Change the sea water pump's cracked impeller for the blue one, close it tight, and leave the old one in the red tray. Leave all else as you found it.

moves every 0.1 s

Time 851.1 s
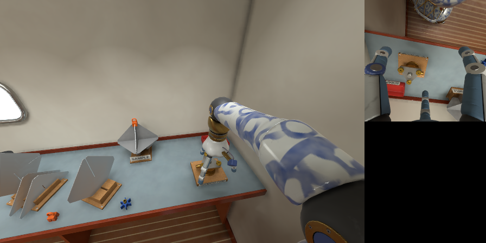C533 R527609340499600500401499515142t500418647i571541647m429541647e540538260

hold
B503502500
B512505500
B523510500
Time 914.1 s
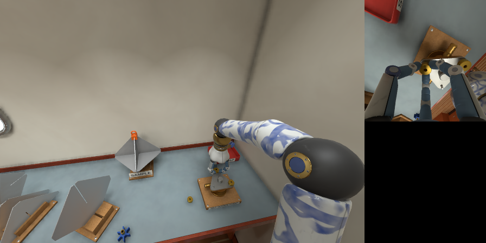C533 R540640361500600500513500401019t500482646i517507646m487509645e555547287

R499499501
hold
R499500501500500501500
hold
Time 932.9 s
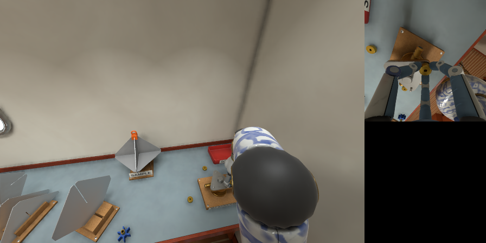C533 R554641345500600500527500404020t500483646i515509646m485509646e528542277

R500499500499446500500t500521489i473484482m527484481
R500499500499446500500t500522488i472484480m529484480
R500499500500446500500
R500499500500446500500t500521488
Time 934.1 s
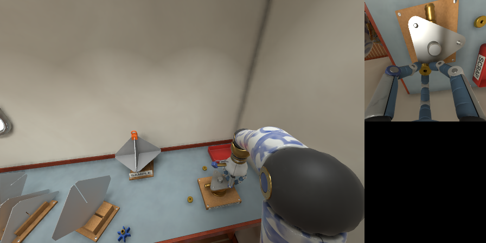C533 R554641345501600500540500592019t500483646i515509646m484509646e538541275

R500500501499447501500
R500500501500447501500
R500499501500446500500
R500499501500446500500
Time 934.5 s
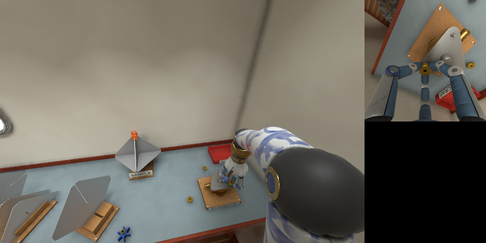C533 R554641345500600500461500592019t500482646i515508646m485509646e539541275

R500500501499446500500
R500500501499446500500
R500499501500446500500
R500499501500446500500
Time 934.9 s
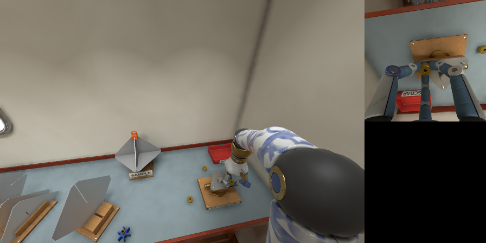C533 R554641345500600500406500534019t500482646i515508646m485509646e541540274

R500500501500447500500
R500500501500446500500e499500501
R500499501499446500500
R499500501499446500500
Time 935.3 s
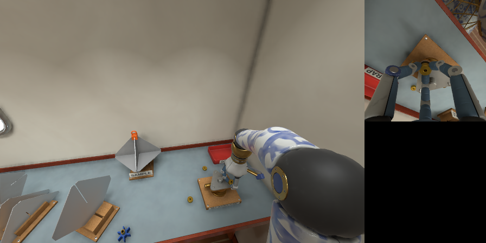C533 R554641345500600500411500454019t500483646i516508646m486509646e541540275

R500500501500447500500
R500499501500449500500
R500500501500464500500
R500500501500480500500
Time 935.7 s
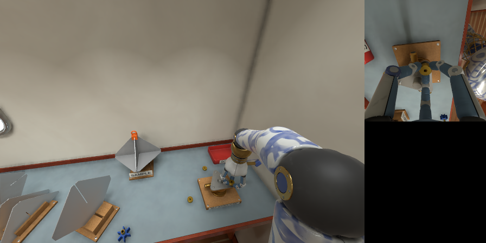C533 R554641345500600500461500408019t500483646i516508646m486509646e542540275

R499500501500487500500e505500499
R499501500500488500500e514500498
R499501500500489500500e522501497
R499501501500489500500e526502498
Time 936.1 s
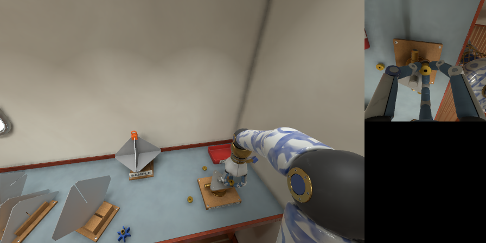C533 R554641345501600500480500402019t500483646i516508646m486509646e548541274

R499501501500488501500e527503498
R499501501500488501500e528504498
R499500501500489501500e526505498
R499500501501493501500i471486481m527483480
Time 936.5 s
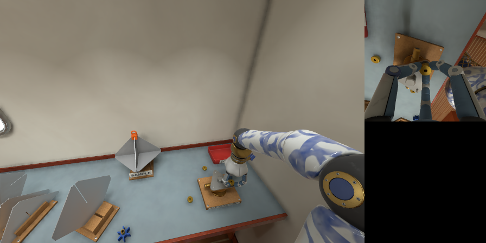C533 R554641345500600500498500400019t500483646i516508646m486510646e559542273

Re507501500
hold
hold
R499499501t500517491i476488485m523486484
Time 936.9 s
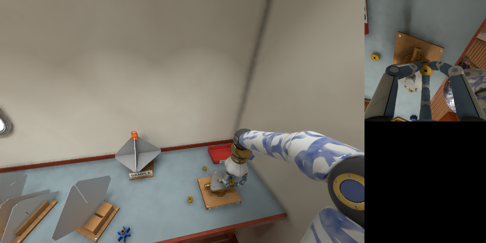C533 R554641345500600500500500400019t500483646i516509646m486510646e561542273

R499498501500502500500t500507497i490495495m509494495
R499495501500508500500t500499500i500500501m499500500
R499492501500518500500t500499500i501500500m499500500
R499493500500533500500t500498500i500501499m499500500
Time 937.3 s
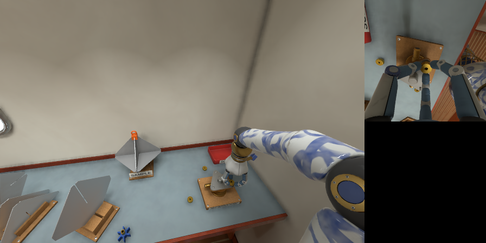C533 R554639345500600500487500401023t500482646i519510648m484511647e560542272

R499498500500545500500t500497500i500501499m499500500
R500501500500551500500t500495500i503503499m495503500
R500500500500552500500i504503500m495502500
R500500500500551500500t500497501
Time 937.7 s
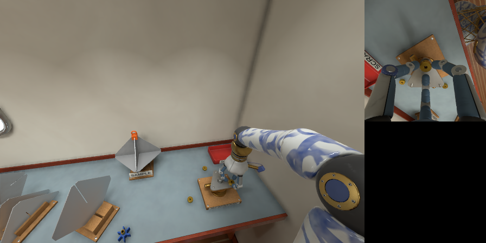C533 R554639345500600500424500435030t500478646i520512646m481512647e556541272

R501500500500551500500t500498501
R500500500501551500500m499500500
R500500499501551500500t500499500m499500500
R500500499500552500500
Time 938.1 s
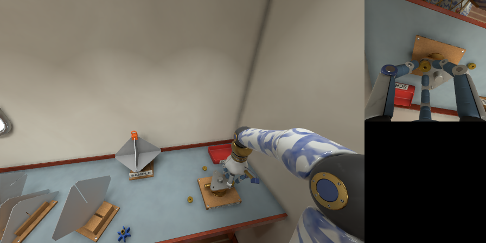C533 R554639345500600500401500517034t500475647i522513647m479513647e553541272

R500500500500552500500
R500500501500551500500i500499500
R500499500500551500500
R500499500500551500500
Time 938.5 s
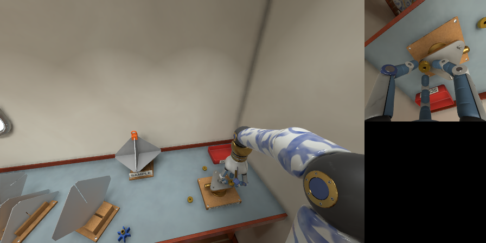C533 R554639345500600500442500581034t500475647i522512647m478513647e551540272

R500500500501551500500
R501500500501552500500
R501500499500552500500
R500500500500551500500
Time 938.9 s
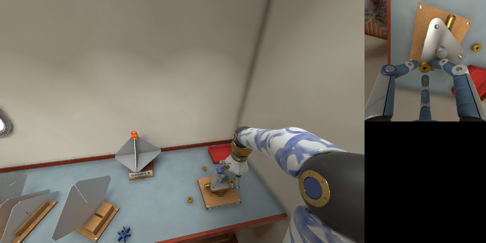C533 R554639345500600500516500599034t500475647i522512647m478513647e550540272

R500500500501551500500
R500499500501551500500
R500499500500552500500
R500500500500552500500
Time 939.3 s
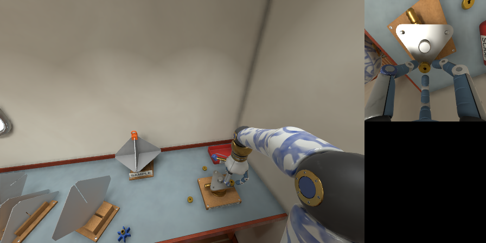C533 R554638345500600500575500566034t500475647i522512647m478513647e548540273

R500500500501551500500
R500500500501551500500
R500500500500551500500e501501500
R500500500500552500500
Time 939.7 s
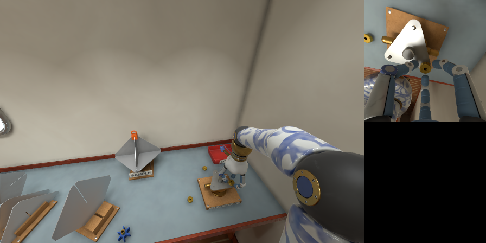C533 R554638345500600500599500484034t500475647i522512647m478513647e548540273

R500500499501552500500
R500500500501551500500
R500500500500551500500
R500500500500551500500
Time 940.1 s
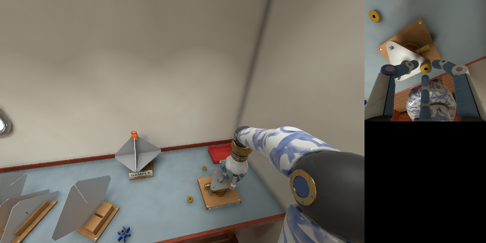C533 R554639345500600500566500425034t500475647i522512647m478513647e547540273

R500499500501549500500
R500499500500534500500
R500500500500519500500
R500500500500512500500
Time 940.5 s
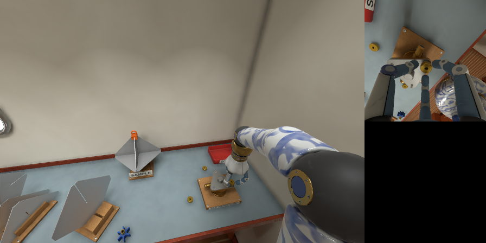C533 R554638345500600500519500402034t500475647i522512647m478513647e546540273

R500500500500510500500
R500500500500510500500
R500500500500511500500
R500500499500511500500
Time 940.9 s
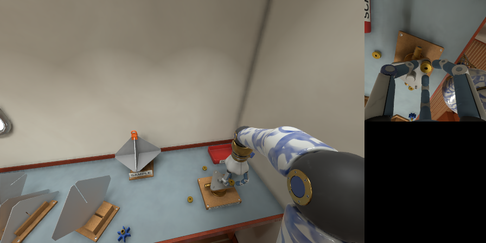C533 R554638345500600500501500400034t500475647i522512647m478513647e546540273

R500500499500511500500
R500500500500510499500e472501505
R500501500500512499500e467503507
R501501500500516499500e463506509
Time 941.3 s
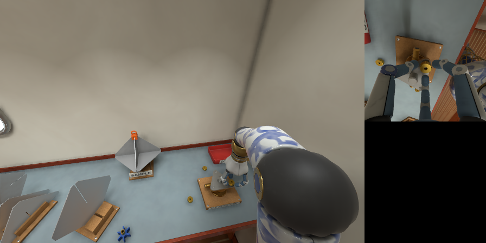C533 R554639345499600500483500402034t500475647i522512647m478513647e535541275

R501500500500514499500e469506507
R501499500
hold
hold
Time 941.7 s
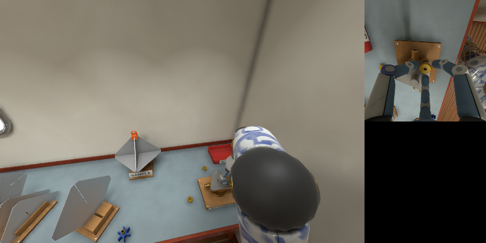C533 R554639345500600500474500404034t500475647i522512647m478513647e527542276

hold
R500503500t500505500i496498500m505497500e495502502
R500505500e493503504
R500504500t500505500i495498500m505497500e495502503
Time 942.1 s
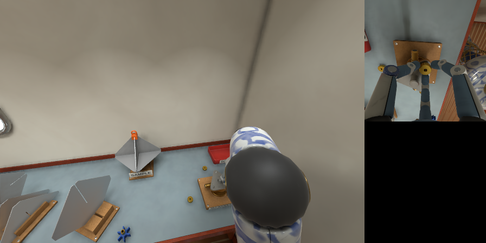C533 R554641345500600500474500404026t500480647i519511647m482510647e526543277

Rt500505500i495498500m505497500
R500500500t500505500i496498500m501499500
Rt500501500i499499500m502499499
Rt500509496i488493494m513492493
R500500500500497500500t500517490i478488486m523486485
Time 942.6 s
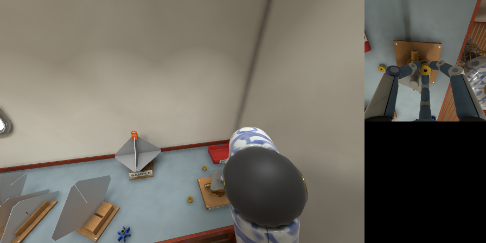C533 R554641345500600500474500403022t500482647i517509647m483510647e525543278

R500500500500478500500t500517491m522487487e502499499
R500500500500457500500
R500499500499448500500t500517491i479486486m524487485
R500499500499446500500t500519489i477484483m527486482
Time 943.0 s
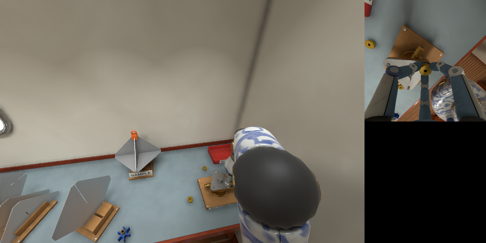C533 R554641345500600500536500407020t500483646i515510646m484508646e528542277

R500500500500446500500t500522488i474483481m530485480
R500500500500446501500
R500499500499446500500t500521488
R500499500499446500500
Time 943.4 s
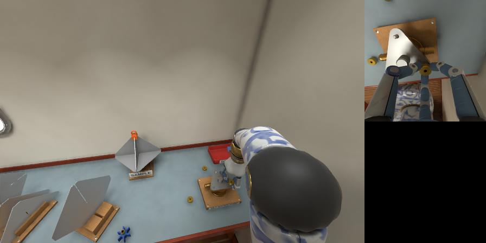C533 R554641345500600500593500463019t500483646i514510646m484508646e533541276

R500499500500447500500
R500499500500447500500i475482482m530486480
R500499500499446500500
R500500500499446500500
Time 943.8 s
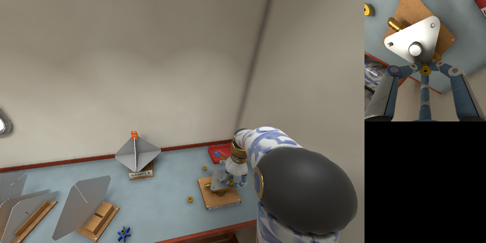C533 R554641345500600500591500543019t500483646i515509646m484509646e535541275

R500500501499446501500
R500499501499446501500
R500500501500446500500
R500500501500446500500
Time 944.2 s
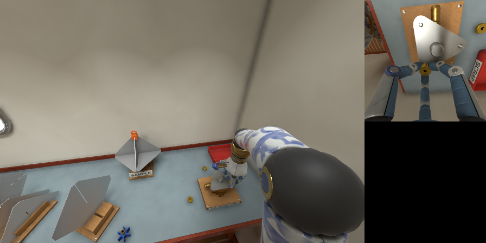C533 R554641345500600500531500595019t500483646i515509646m484508646e538541275

R500499501499446500500
R500500501499446500500
R500500501500446500500
R500500501500447500500
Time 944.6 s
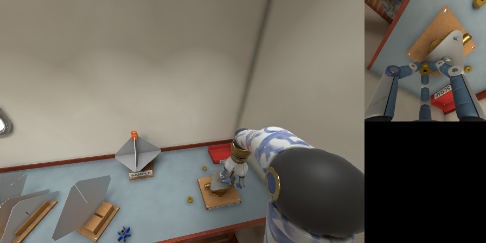C533 R554641345500600500452500588019t500483646i515508646m485508646e539541275

R499500501499446500500
R499500501499446500500
R499500501500446500500
R499499501500446500500
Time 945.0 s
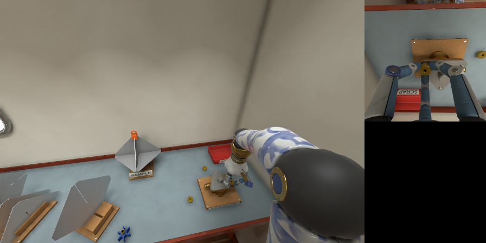C533 R554641345500600500406500534019t500482646i515508646m485508646e541540274

R500499501499446500500
R500499501499446500500
R499499501500446500500e499500500
R499498500500446500500
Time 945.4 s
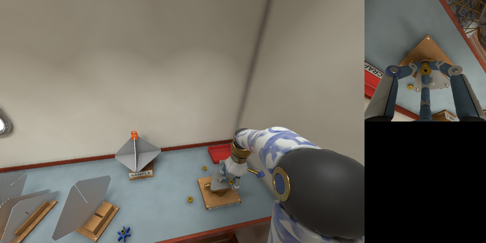C533 R554641345500600500416500445019t500482646i516508646m486509646e541540274

R499498500499447500500
R500498501499450500500i473484481m527486481
R500498501500464500500
R500499500500479500500
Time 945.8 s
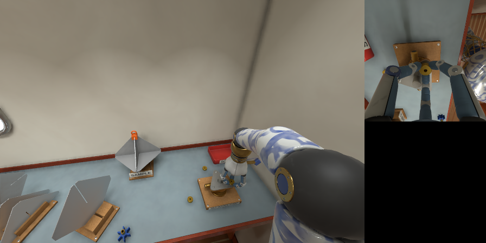C533 R554640345500600500464500407019t500483646i516508646m486510646e542540274

R500500500500487500500
R500500500500489501500t500520489i475486483m524486484e513500499
R499500500500489501500t500516492i480489488m519489489e523501498
R500500500500489500500e526502497
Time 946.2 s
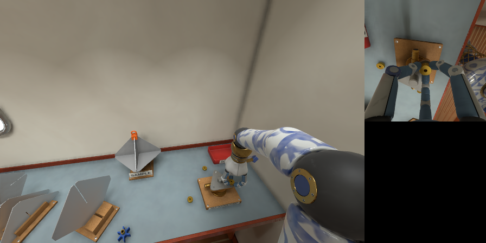C533 R554640345500600500479500402020t500483646i516508646m486509646e547540273

R499500500500489500500e527503498
R499499501500489501500e527503498
R499499501500489501500e526504498
R499499501501491501500e519504498
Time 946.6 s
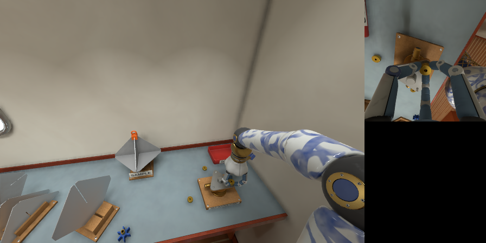C533 R554640345500600500498500400020t500483646i516508646m485510646e559542273

Rt500518491i477487485m522486486
Rt500520489i474486482m525485483
R499499500500500500500t500522488i472484480m527484481
hold
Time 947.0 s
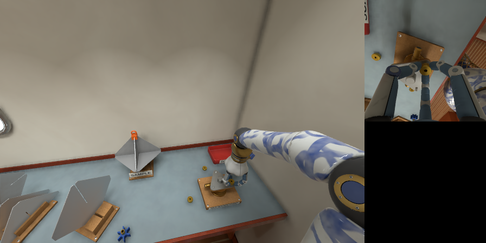C533 R554640345500600500500500400019t500483646i516509646m485509646e561542272

R499497501
R499494501t500519489i475486483m525485483
R499490500500504500500t500521488i472484480m527484480
R499485500500509500500
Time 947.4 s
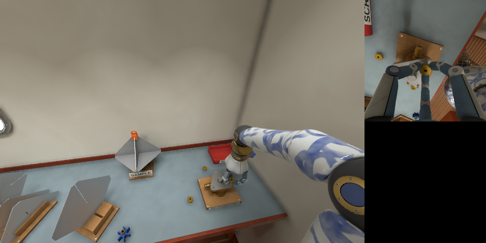C533 R554637345500600500496500400019t500483646i515509646m485509646e560542271

R493485501500514500500t500515492i480488487m521488487
R481488504500519500500i480488488m520489488
R470493505500524500500t500516492i479487487m522488487
R463497506500527500500t500519490i476486484m524487484
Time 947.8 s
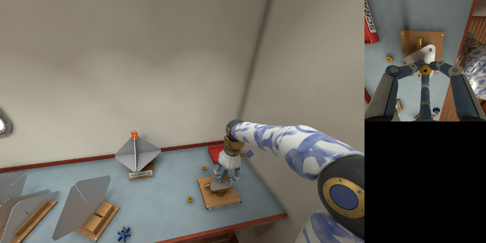C533 R544632347500600500465500406020t500483646i516509646m485509646e555541271

R458499507500530500500t500521489i474485482m527485482
R453500508500534501500t500522488i473484481m528485481
R449500508501537501500
R447500508501539500500
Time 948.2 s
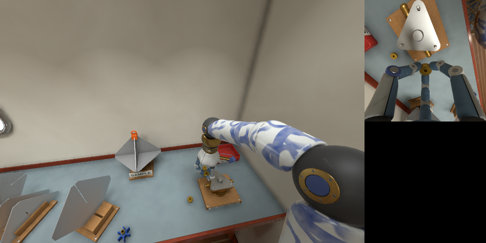C533 R523632350501600500423501437019t500483646i516509646m485509646e551542278

R449507508500539501500
R454518508500539501500
R465532506501539501500
R479544503501539501500
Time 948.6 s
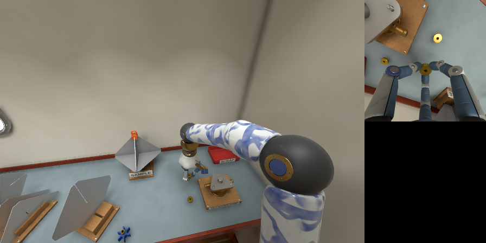C533 R505643353500600500400500490019t500483646i516509646m485509646e546546289

R492545500501532501500
R498539500501521500500
R500529499500510500500
R501521499500503501500
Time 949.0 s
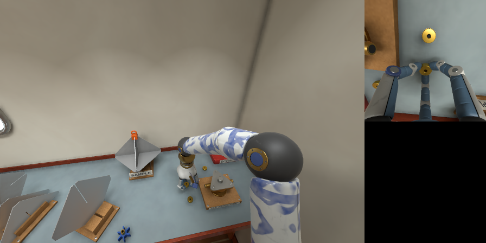C533 R504659353500600499402501518019t500483646i516509646m485509646e542551297

R501515500
R500510500t500519489i475485483m525486483
R500506500t500515493i480488488m520489488
hold
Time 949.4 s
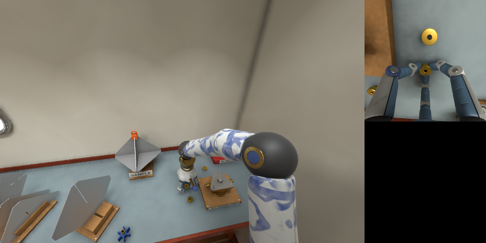C533 R504662353500600500402500518020t500483646i516509646m485509646e542553299

Rt500517491i478487486m523487486
Rt500520489i475485483m525486483
Rt500521489i474485482m527485482
Rt500510495i487492493m514492493
R501501500500498500500t500499500i500500501m500500501
Rt500499500i501500500m499500500
Rt500498500i501501500m499501500
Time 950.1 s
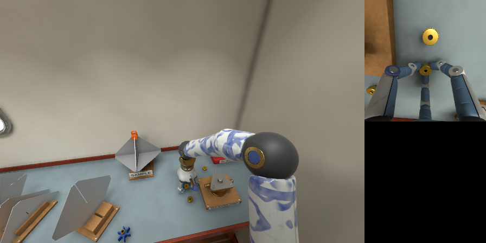C533 R504662353500600500401500516022t500482646i517510647m484509647e543552299

R500498500t500498500i501501499m499501499
R500492500500502500500t500497500i502501500m498501500
R500486500t500495500i505503500m495503499
R500483500t500495500i504502500m495503500
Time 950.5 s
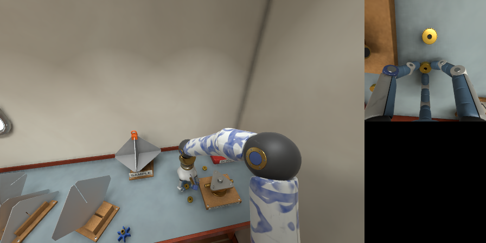C533 R504659353500600500402500518029t500478646i519511646m481511647e543551297

R500477500500504500500
R501470500500510499500
R503460500500518499500
R506453500500526500500
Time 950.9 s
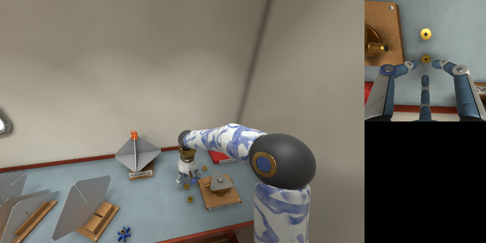C533 R504648353500600500404500528036t500474646i522513646m478513647e542547290

R518455499500530500500
R533464497499531500500
R544477496499531500500
R550490495500530500500
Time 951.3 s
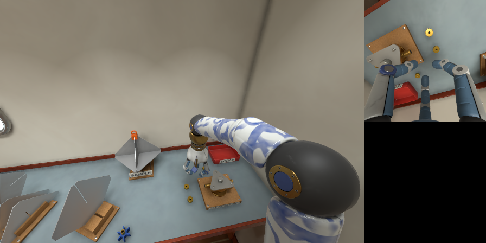C533 R517630352500600500430500571036t500474646i522513646m477513647e543542279

R549498494500528500500
R545501495500525500500
R538503496500522499500
R532507497500519499500
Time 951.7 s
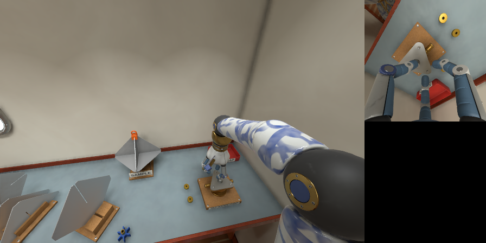C533 R536630350500600500463499593036t500474646i522513646m477513647e545540273

R522511498500516500500
R509514499500512500500
R501511499500507499500
R500505500
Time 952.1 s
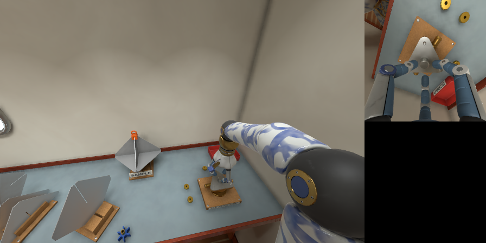C533 R542635349500600500480500598036t500474646i522513646m477513647e546541274

R500501500
hold
hold
R500504499t500504500i497498500m504497500
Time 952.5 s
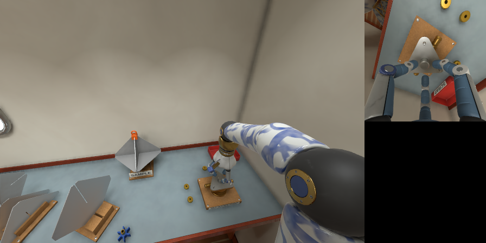C533 R542636349500600500481500598036t500474646i522513646m477513647e546541275

R500510498
R500512499t500504501i497498501m504497500
R501510500t500504501i496498501m505498500
R501507499t500504500i496498500m505498500
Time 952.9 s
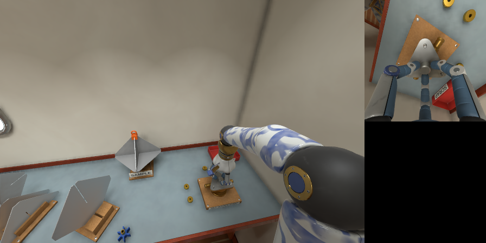C533 R542640349500600500481500598026t500479647i519511647m482510647e547541276

R500504500t500506500i495497500m505498500
R500502500t500506500i495497500m500499500
R500501500t500502499i498499499m503498498
Rt500505497i494496496m508495496
Rt500508495i490494493m513492493
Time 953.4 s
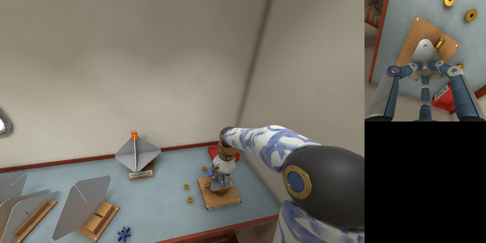C533 R542641349500600500481500598020t500482647i515509647m484510647e547541277

Rt500507496i492495495m510494495
hold
R500497500
R500494500
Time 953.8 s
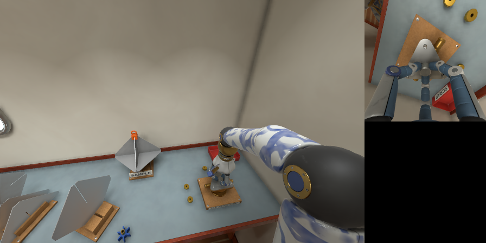C533 R542641349500600500481500598019t500483646i515508646m485509646e547541276

R500490500
R500488500
R500486500
R500485500t500508497i491496496m510493495
